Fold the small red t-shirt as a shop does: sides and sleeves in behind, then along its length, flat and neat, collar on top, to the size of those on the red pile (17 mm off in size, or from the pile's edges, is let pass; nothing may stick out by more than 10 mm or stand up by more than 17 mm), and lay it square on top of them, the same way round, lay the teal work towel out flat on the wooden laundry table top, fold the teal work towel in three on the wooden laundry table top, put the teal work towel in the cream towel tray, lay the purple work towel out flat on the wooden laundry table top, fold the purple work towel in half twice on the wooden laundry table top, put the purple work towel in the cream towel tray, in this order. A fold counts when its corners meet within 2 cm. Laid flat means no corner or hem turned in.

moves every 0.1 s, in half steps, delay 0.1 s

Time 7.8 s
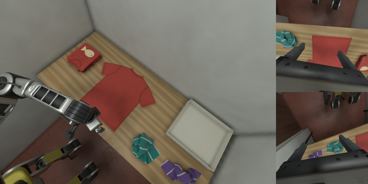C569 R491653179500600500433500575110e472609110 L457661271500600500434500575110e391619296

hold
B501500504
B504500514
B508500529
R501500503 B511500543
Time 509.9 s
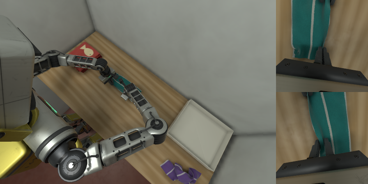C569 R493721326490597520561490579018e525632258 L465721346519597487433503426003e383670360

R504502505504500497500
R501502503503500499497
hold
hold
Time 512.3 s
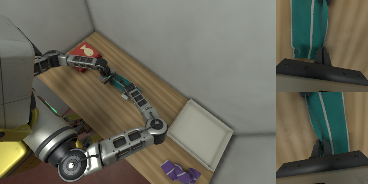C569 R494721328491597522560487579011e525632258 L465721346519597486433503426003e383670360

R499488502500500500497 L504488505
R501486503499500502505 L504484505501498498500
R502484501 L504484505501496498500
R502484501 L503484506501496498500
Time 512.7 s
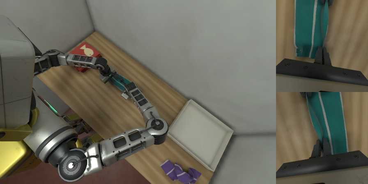C569 R494718328491597522561488579009e525631258 L466718347520597487435504424003e383669361

R501486503499500502500 L503484506501496498500
R501486503 L504486505501496498500
R502488501497500501500 L504488505501496498500
R500490500 L503488504
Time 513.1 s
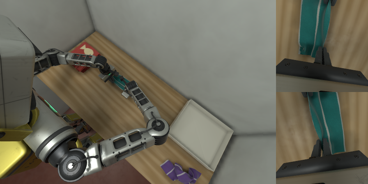C569 R495715328490597521561489579009e526630257 L466715348522597489437505422003e383668362

R499492502 L501490503503498499500
hold
R500498500
hold
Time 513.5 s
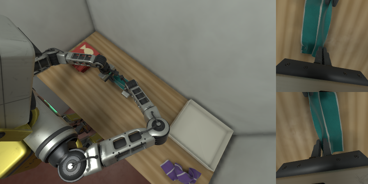C569 R495713328490597520561490579009e526629258 L467713348523597490438507422003e383667362

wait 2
R503496504 L504494505501500498500
R508488506502502501500 L509488509501502498500
R509482509 L511484513502502496500
R511480510502502501500 L511484513
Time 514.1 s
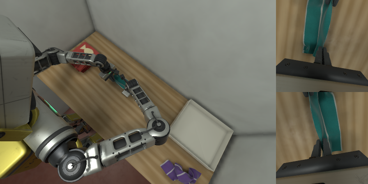C569 R495712329490597521561490579009e526628257 L467712349523597491438507422003e383667362

R511478513503502499500 L511480513504500497500
R511476513503502499500 L513476514504502497500
R511472513503502499500 L515472515504502497500
R511470513503502499500 L515472515504500497500
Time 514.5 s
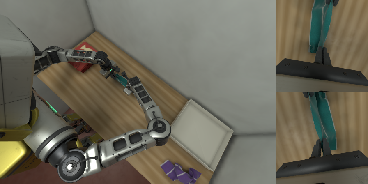C569 R498707332490597523562488577009e526626257 L470707353525596493437511423003e385665363

R511468513 L513470514504500497500
R511466513503500499500 L512468515504500497500
R511464513504500497500 L514464516504500497500
R512462511 L515462515504500497500
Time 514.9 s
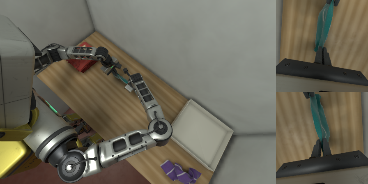C569 R500700335491596525563486577009e526624256 L473700356527596495437514423003e388661365

R512460511502500496500e499474497 L514460512504500497500
R511460510504500497500 L511460510
R505460507 L507460508501500498500
R504460502 L504460505
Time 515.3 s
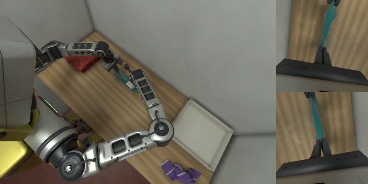C569 R503691337493596527563483576009e526619256 L476692358529596497437516424003e391658366

R501462498 L500460500
R497462496 L497462496
R496464495 L496464495
R494466495 L497466494
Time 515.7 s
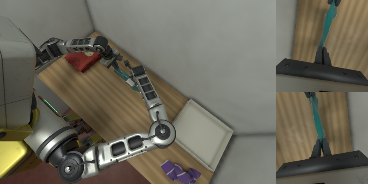C569 R503682337493596527563483576009e526615254 L476683358529596497438517424003e392654368

R494468495 L495468493
R493470492 L493470492
R493474492 L493472492
R493478492 L493476492
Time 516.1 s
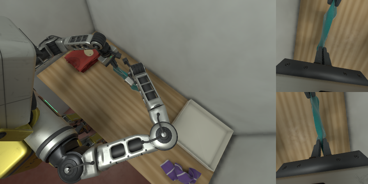C569 R501676335493596527562483576009e526612252 L475676357529596497438517424003e393651369

R493480492 L493480492
R493482492 L493482492
R496490495 L496488495
hold
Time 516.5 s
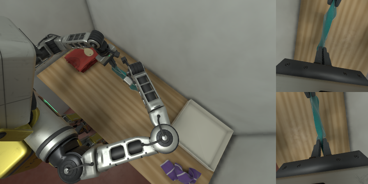C569 R500671333493596527563483576009e526610251 L473672355529596497438517424003e393649369

R500500500
hold
hold
hold
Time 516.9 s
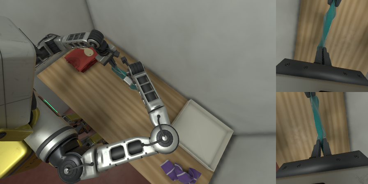C569 R500671333493596527563483576009e526610250 L473672355529596497438517424003e393649369

hold
hold
hold
hold
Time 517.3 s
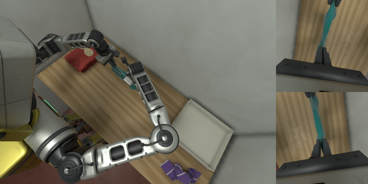C569 R500671333493596527563483576009e526610250 L473672355529596497438517424003e393649369

hold
hold
hold
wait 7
Re504514502
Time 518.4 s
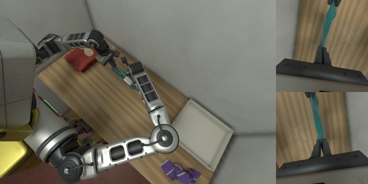C569 R500671333493596527563483576009e526610250 L473672355529596497438517424003e393649369

Re507538499 Le500506496
Re508554497
Re505562503
Re503560506
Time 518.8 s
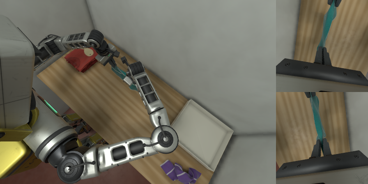C569 R500671333493596527562483576009e528617250 L473672355529596497438517424003e393650369

Re499556506 Le500500500
Re495558509
R499500502e492560511
Re489560512
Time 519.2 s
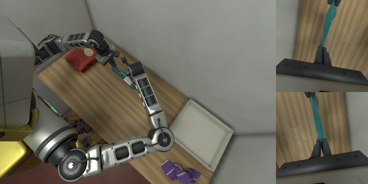C569 R500671333493596527563483576009e528630251 L473672355529596497438517424003e393649369

Re486556513
Re483560511
Re477560517
Re474558520
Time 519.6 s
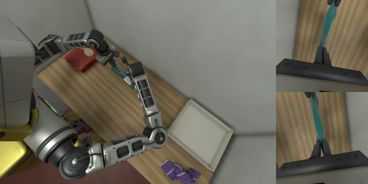C569 R500671333493596527563483576009e525643254 L473672355529596497438517424003e393649369

Re476550516
hold
hold
hold
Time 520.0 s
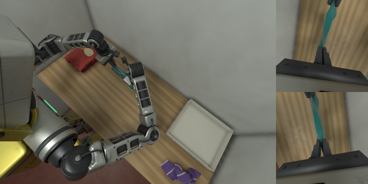C569 R500672333493596527563483576009e520653257 L473672355529596497438517424003e393649369

hold
hold
B497500500
B487500500
B477500500
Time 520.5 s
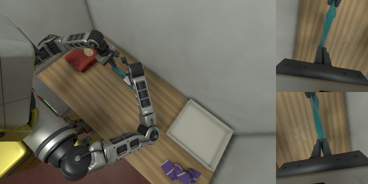C569 R499672333493596527563483576009e520652256 L473672354529596497438517424003e393649368

B475500500
B485500500
B495500503
B499500510
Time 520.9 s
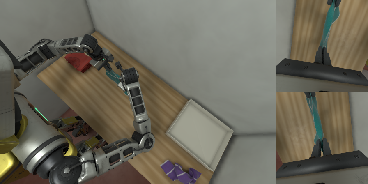C569 R494671326493596528562482576009e514652250 L467671347529596498438517424003e387649362

B496500519
B492500527
R497498501 B488500535
B486499543
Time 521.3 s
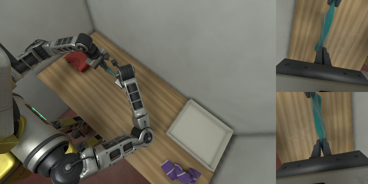C569 R487671330491596527558483580009e513652254 L459672350529596499443517420003e380649360

L497500501 B484499550
B482499556
B480499562
B479499568
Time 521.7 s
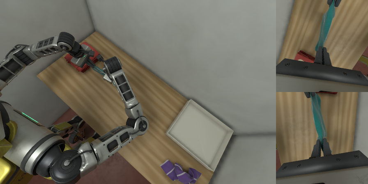C569 R469671337487596525544483588010e507652266 L439672353529596504456517412003e360649350

R498500499 B477499572
B476498576
L498500499 B475498579
R500498500 B475498581
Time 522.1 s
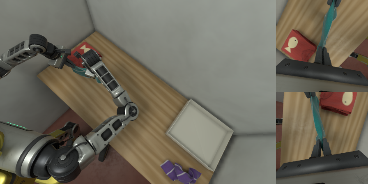C569 R443671342482596521524483596009e496652280 L409672350528596510477517404003e334649331

B474498582
B474498582
B474498581
B475498580
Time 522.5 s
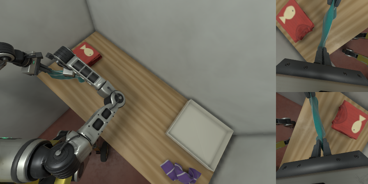C569 R412671341477596516499483599009e479652294 L378672340524596517501517401003e310650303

B476498578
B477498574
B478499570
B479499565
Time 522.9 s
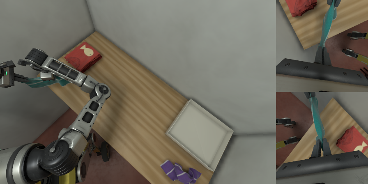C569 R386671332474596511476483596009e461652302 L352672324520596522524517404003e295650271

B481499560
L502500501 B483499554
B486499547
R502500501 B488499540
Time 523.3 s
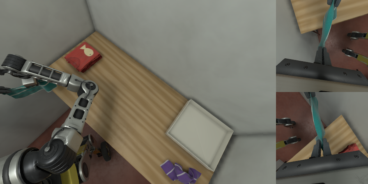C569 R367671322473596506460483590009e446652306 L336672308516596525540517410003e288650245

B490500532
L502500501 B492500524
B495500515
R504502502 B498500507
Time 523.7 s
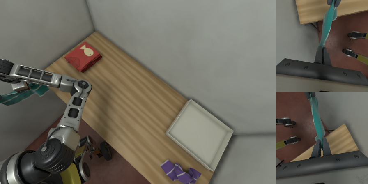C569 R359671316472596504453483586009e438652307 L329672299514596526548517414003e286649230

B495500501
B485500500
B472500500
B459500500
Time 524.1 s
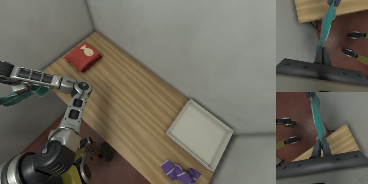C569 R360672312472596503452483586009e438652305 L330672295513596526549516414003e288649226

B450500500
B443500500
B438500500
B436500500
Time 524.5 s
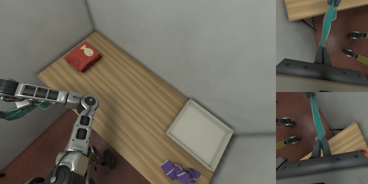C569 R371672292472596503452483586009e448652287 L341672275513596526548517414003e298649208

B437500500
B441500500
B447500500
B456500500
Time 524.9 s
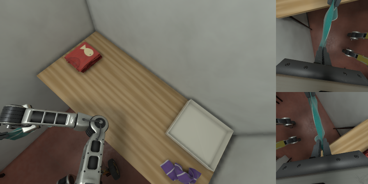C569 R385671269472596503452483586009e462652263 L355672252513596526549517414003e311649184

B467500500
B479500500
B491500500
hold
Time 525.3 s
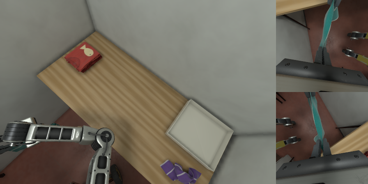C569 R391671257472596504452483586009e469652249 L361672240513596526549517414003e319649171

hold
B499500500
hold
hold
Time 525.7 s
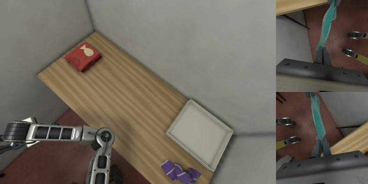C569 R391672257472596503452483586009e469652249 L361672240513596526549517414003e319649170

hold
hold
hold
hold
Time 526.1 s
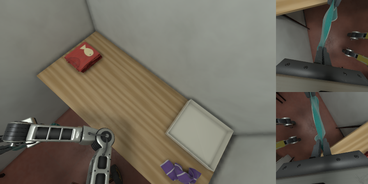C569 R391671257472596503452483586009e470652249 L361672240513596526549517414003e319649170

hold
hold
hold
hold
